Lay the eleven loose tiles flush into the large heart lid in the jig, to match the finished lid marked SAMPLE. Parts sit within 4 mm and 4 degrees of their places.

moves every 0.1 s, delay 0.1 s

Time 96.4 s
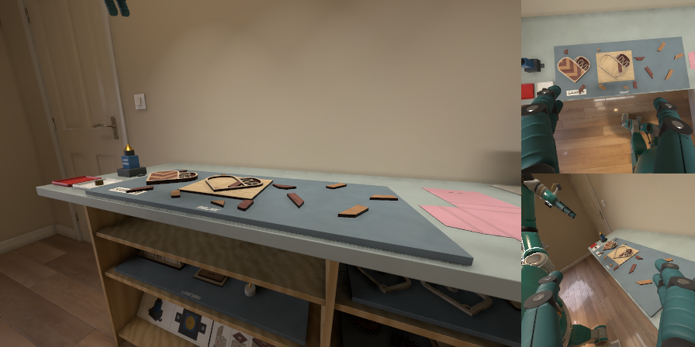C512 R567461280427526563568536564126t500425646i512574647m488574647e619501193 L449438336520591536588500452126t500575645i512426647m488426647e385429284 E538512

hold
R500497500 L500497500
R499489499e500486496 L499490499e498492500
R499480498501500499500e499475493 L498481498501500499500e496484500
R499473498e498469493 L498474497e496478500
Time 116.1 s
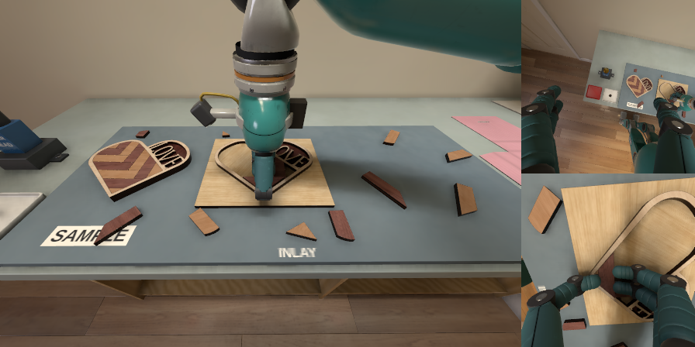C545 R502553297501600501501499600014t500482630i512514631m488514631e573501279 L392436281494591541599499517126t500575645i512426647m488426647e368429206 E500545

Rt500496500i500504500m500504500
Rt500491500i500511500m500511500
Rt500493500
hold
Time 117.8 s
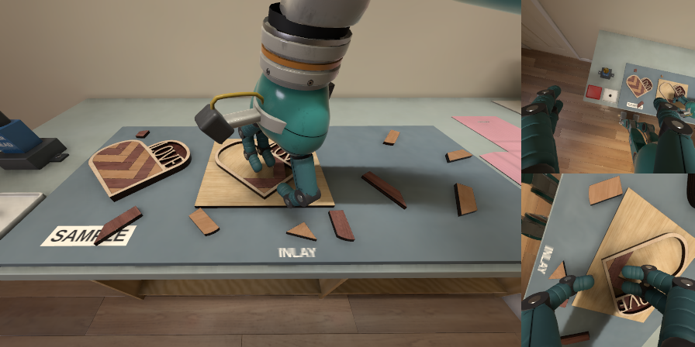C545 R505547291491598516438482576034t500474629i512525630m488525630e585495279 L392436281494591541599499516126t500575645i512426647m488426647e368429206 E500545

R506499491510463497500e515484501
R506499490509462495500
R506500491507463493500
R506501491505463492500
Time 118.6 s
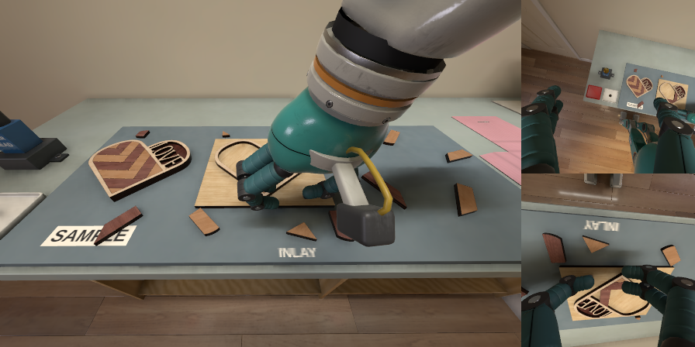C545 R510547284488597519404493472034t500474629i512525630m488525630e591482281 L392436281494591541599499517126t500575645i512426647m488426647e368429206 E500545

R505503493498465490500
R505504493496465491500
R505505493495464492500
R505506493494463492500
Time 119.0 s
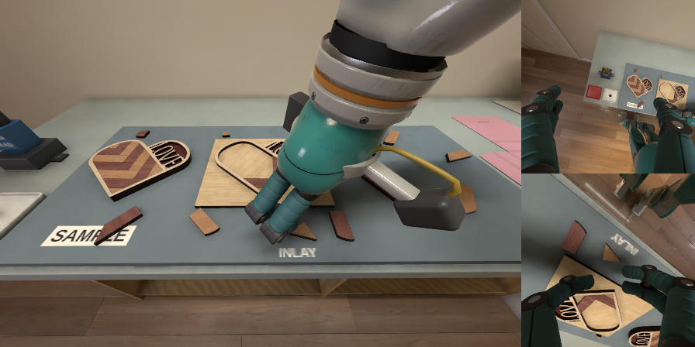C545 R513549280494599509433503426034t500474629i512525630m488525630e589476283 L392436281494591541599499517126t500575645i512426647m488426647e368429206 E500545

R504507493494467493500
R503507494495473496500
R502508495497481498500
R502509497499488499500
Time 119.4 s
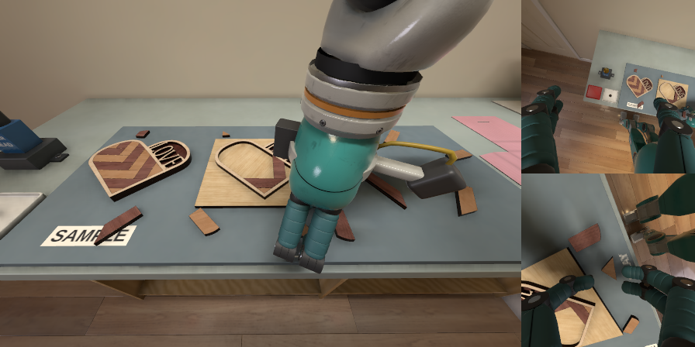C545 R514552277499600500469500405034t500474629i512525630m488525630e586474285 L392436281494591541599499517126t500575645i512426647m488426647e368429206 E500545

R501506499500494499500
hold
hold
hold
R501504500t500505500i500495500m500495500
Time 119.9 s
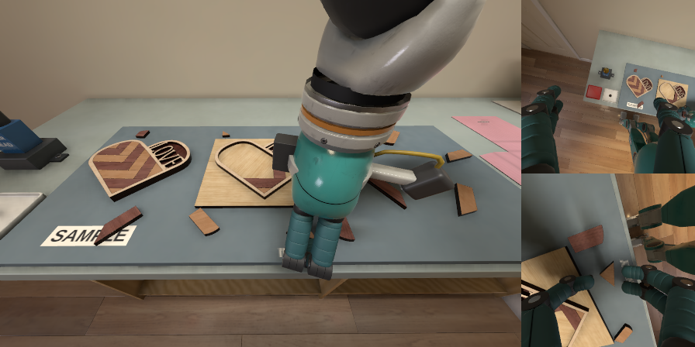C545 R514554277500600500474500404034t500474629i512525630m488525630e586475285 L392436281494591541599499517126t500575645i512426647m488426647e368429206 E500545

R501507500499500501500
R500506500
Rt500503500i500495500m500495500
Ri500495500m500495500
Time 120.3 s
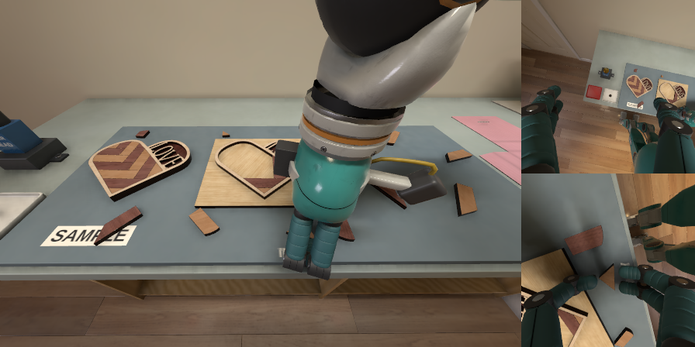C545 R515556277499600499474499404025t500478629i512520630m488520630e586476284 L392436281494591541599499517126t500575645i512426647m488426647e368429206 E500545

Rt500502500i500495500m500495500
Rt500503500i500495500m500495500
Rt500504500i500495500m500495500
Rt500504500i500495500m500495500
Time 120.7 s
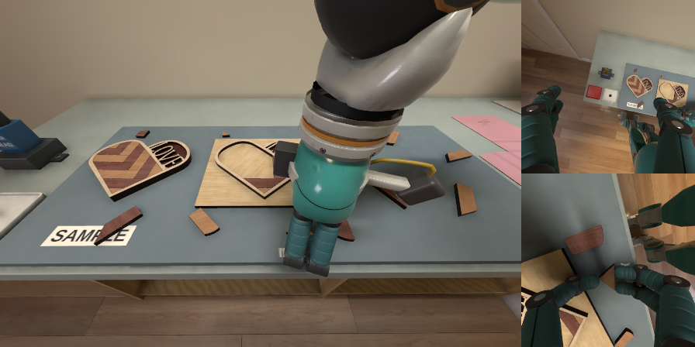C545 R515556277499600500474499404016t500481629i512515630m488515630e586476284 L392436281494591541599499517126t500575645i512426647m488426647e368429206 E500545

Rt500499500i500500501m500500501
Rt500501499i500499499m500499499
R501500500t500503498i500498498m500498498
R501497500e499494501
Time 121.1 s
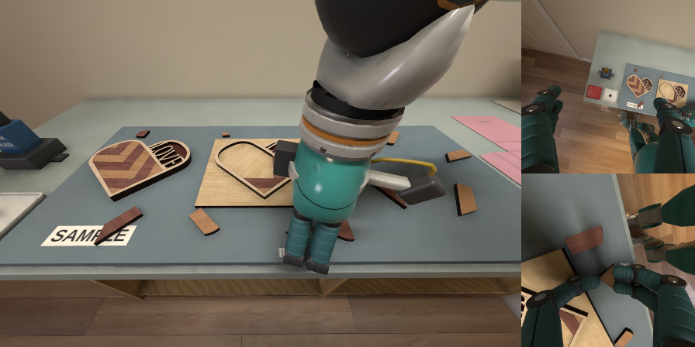C545 R515556277499600500474499404015t500482630i512513631m488513631e586476284 L392436281494591541599499517126t500575645i512426647m488426647e368429206 E500545

R500493501500501500500t500504498i500497499m500497499
R499487503500503500500
R499483506501507501500
R500482512503515503500
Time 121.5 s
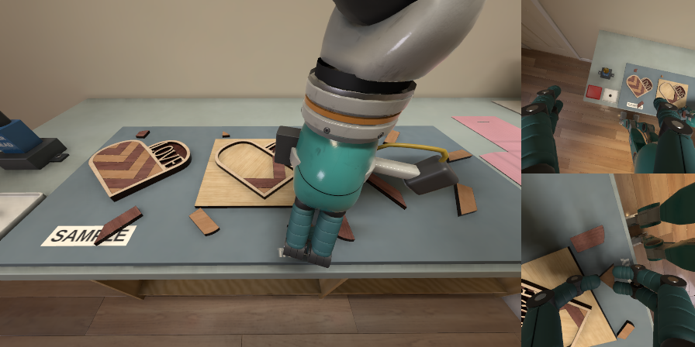C545 R515551279499600501468500405015t500482630i512513631m488513631e587472285 L392436281494591541599499517126t500575645i512426647m488426647e368429206 E500545

R500485517505524505500
R499489521506530507500
R499492523505533508500
R499495525502535507500
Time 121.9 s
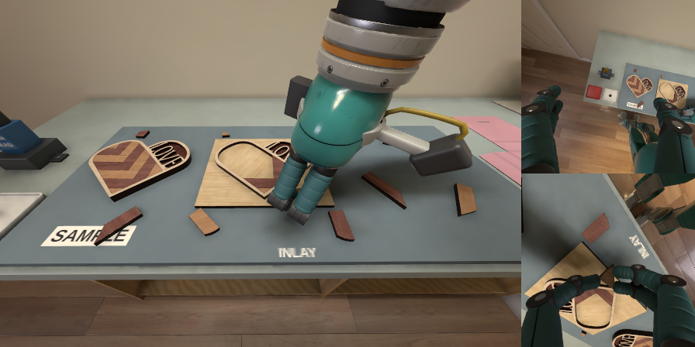C545 R514545288491599510431502427015t500482630i512513631m488513631e592472283 L392436281494591541599499516126t500575645i512426647m488426647e368429206 E500545

R498498525498535506500
R498501525494535504500
R498503524491534503500
R498507521490529502500
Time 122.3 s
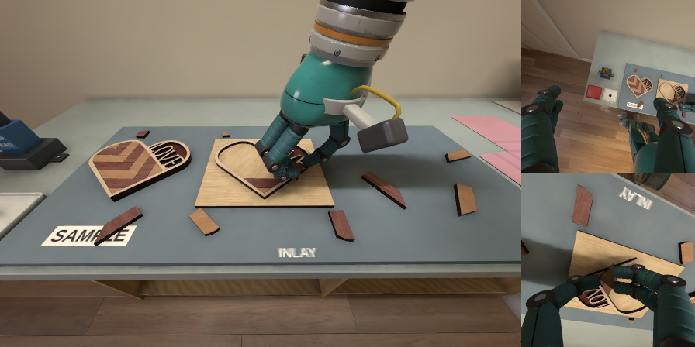C545 R513545298490599508404492473015t500482630i512513631m488513631e592475282 L392436281494591541599499517126t500575645i512426647m488426647e368429206 E500545

R499510517491523502500
R499512512494516501500
R499512507497509501500
R500508503
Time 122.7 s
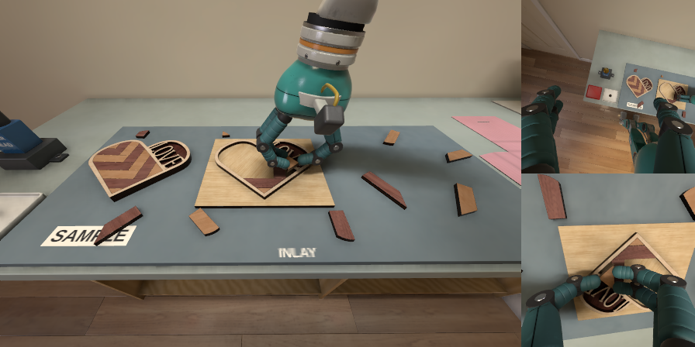C545 R513550304489599500401489500015t500482630i512513631m488513631e590479282 L392436281494591541599499517126t500575645i512426647m488426647e368429206 E500545

R500503501500501500500
R500500500
hold
hold
R500502500
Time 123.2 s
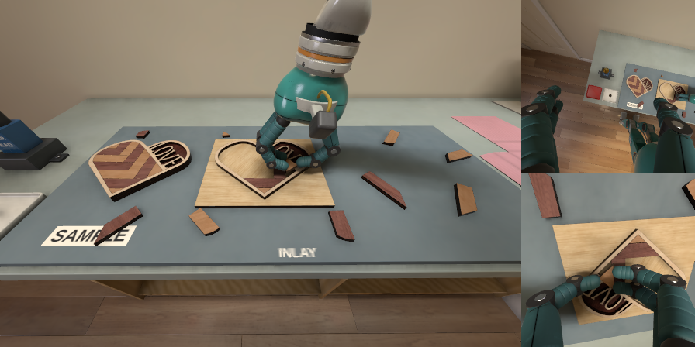C545 R513551304489599500401489501015t500482630i512513631m488513631e590480282 L392436281494591541599499517126t500575645i512426647m488426647e368429206 E500545

R500504499499499499500
R500505499
R500504500
hold
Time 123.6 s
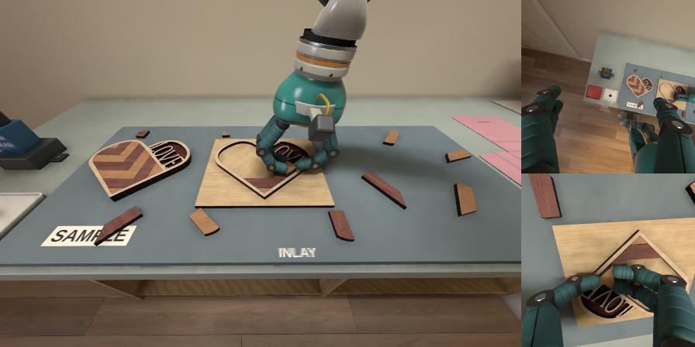C545 R513553304490599499401490500015t500482630i512513631m488513631e589481282 L392436281494591541599499517126t500575645i512426647m488426647e368429206 E500545

hold
R502500499
R503500499500500499500
R501501500500500495500
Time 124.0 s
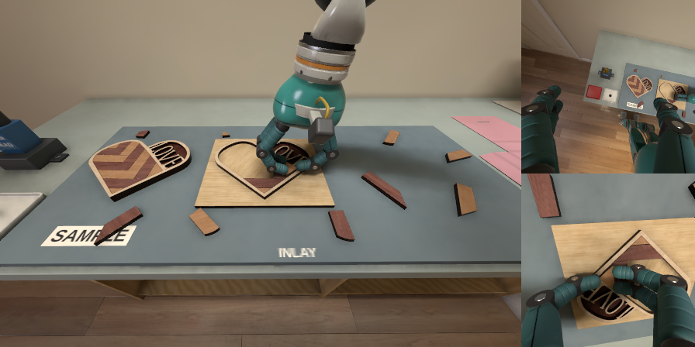C545 R513553304490600499400490500015t500482630i512513631m488513631e589481282 L392436281494591541599499517126t500575645i512426647m488426647e368429206 E500545

R500501500500500492500
R500501500500500494500
hold
hold
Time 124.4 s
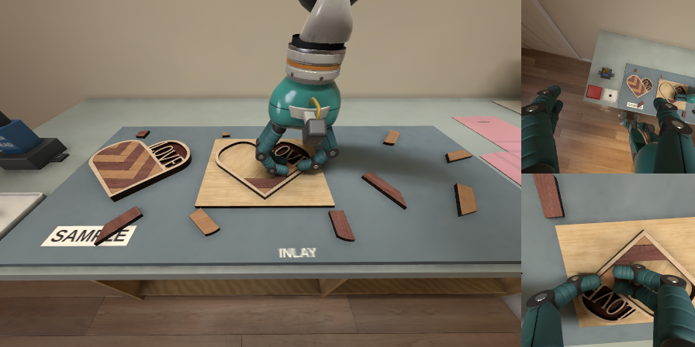C545 R514553304498600499400498500015t500482629i512514631m488514631e585480284 L392436281494591541599499517126t500575645i512426647m488426647e368429206 E500545

Rt500503499
Rt500501500i500499500m500499500
Rt500499500i500501500m500501500
Rt500497500i500502500m500502500
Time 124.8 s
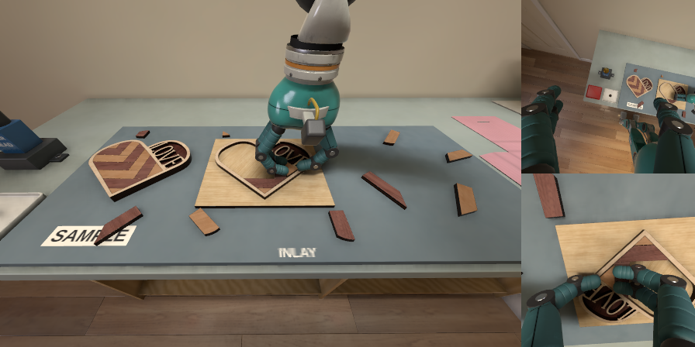C545 R514553304498600499400498500015t500482630i512514631m488514631e585480284 L392436281494591541599499517126t500575645i512426647m488426647e368429206 E500545

Rt500496500i500504500m500504500
Rt500495500i500506500m500506500
Rt500494500i500509500m500509500
hold
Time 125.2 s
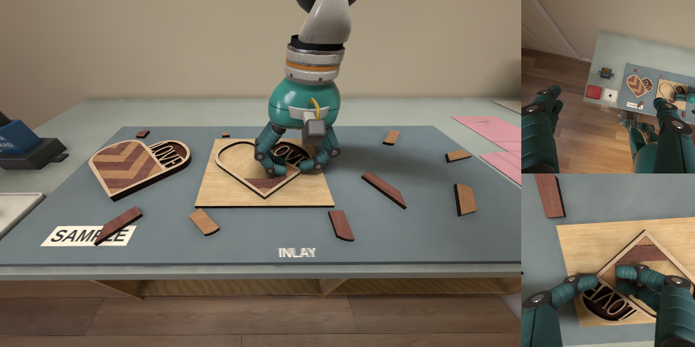C545 R514553304498600499400498500026t500477630i512520631m488520631e585480284 L392436281494591541599499517126t500575645i512426647m488426647e368429206 E500545

hold
Rt500499500
Ri500501499m500501499
hold
R501499500
R505493499500501500500
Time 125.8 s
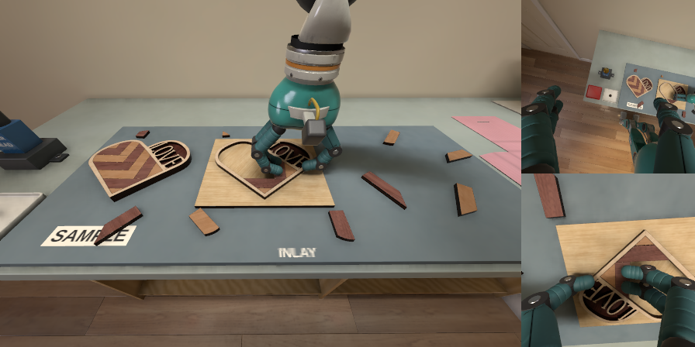C545 R514553304498600499400498500033t500474630i512524630m488524630e585480284 L392436281494591541599499517126t500575645i512426647m488426647e368429206 E500545

R512486497502503501500e514488497
R523485495507506503500
R535488492513508504500
R545492489516511504500
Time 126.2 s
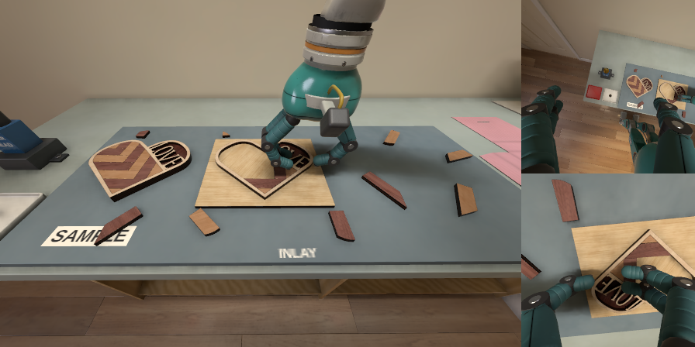C545 R521548302496600507400495506033t500474630i512524630m488524630e598475279 L392436281494591541599499517126t500575645i512426647m488426647e368429206 E500545

R550495488516513504500
R551498488510514503500
R552500488504514501500
R551502489499514499500
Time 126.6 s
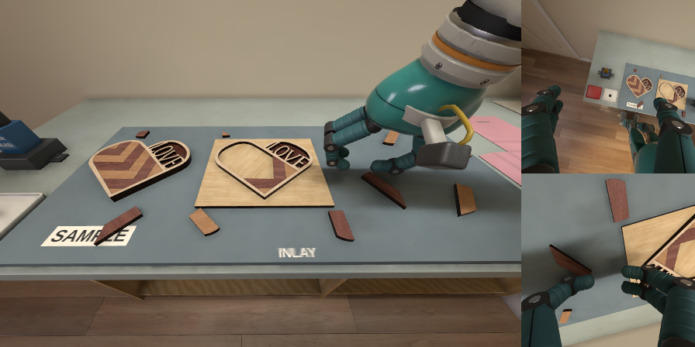C545 R543546298494596527404487524033t500474630i512524630m488524630e619472263 L392436281494591541599499516126t500575645i512426647m488426647e368429206 E500545

R550504490494514499500
R550506491488514499500
R549508492485513500500e515483478
R542510494486511501500e511487483
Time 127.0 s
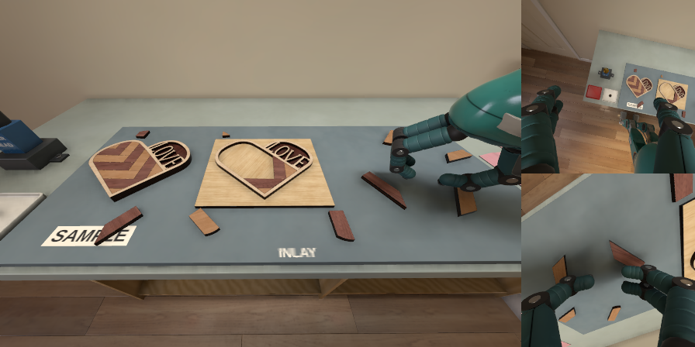C545 R566548293500599516411493545033t500474630i512524630m488524630e629465251 L392436281494591541599499517126t500575645i512426647m488426647e368429206 E500545

R535512495488509501500
R524512497492506501500
R513511497496504500500
R505507498
